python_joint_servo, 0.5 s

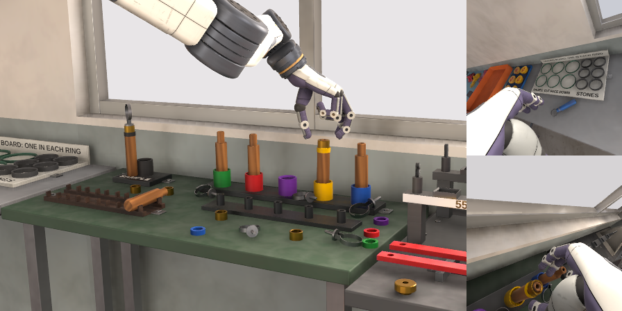R joints 5 56 9 68 17 -81 80, 391 -759 948, 0 0 -100, -18 -98 0, 47, tips 16 19 124, 25 81 125, 6 79 125, -10 40 66, -22 39 60. L joints 56 4 -45 93 17 -103 46, 610 -6 1146, 0 0 -100, -100 0 0, 96, tips 15 12 123, 21 -106 124, 4 -106 125, -13 -107 122, -28 -104 102. Torso joints 842. Base. Camera -955 -277 1220, 95 -21 -22, -23 -97 -3
right.servo_j([0.087, 0.982, 0.158, 1.181, 0.296, -1.422, 1.395])
right.gripper.move(0.047)
right.move_thumb(0.016, 0.019, 0.124)
right.move_index(0.025, 0.081, 0.125)
right.move_middle(0.006, 0.079, 0.125)
right.move_ring(-0.010, 0.040, 0.066)
right.move_little(-0.022, 0.039, 0.060)
left.servo_j([0.980, 0.072, -0.781, 1.617, 0.292, -1.801, 0.810])
left.gripper.move(0.096)
left.move_thumb(0.015, 0.012, 0.123)
left.move_index(0.021, -0.106, 0.124)
left.move_middle(0.004, -0.106, 0.125)
left.move_ring(-0.013, -0.107, 0.122)
left.move_little(-0.028, -0.104, 0.102)
torso.move(0.842)
base.move(0.000, 0.000, 0.000)

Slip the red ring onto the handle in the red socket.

right.servo_j([-0.012, 0.979, 0.289, 1.229, 0.279, -1.599, 1.564])
right.gripper.move(0.036)
right.move_thumb(0.015, 0.021, 0.124)
right.move_index(0.024, 0.073, 0.125)
right.move_middle(0.006, 0.074, 0.125)
right.move_ring(-0.010, 0.040, 0.067)
left.servo_j([0.980, 0.070, -0.783, 1.614, 0.291, -1.800, 0.811])
torso.move(0.843)
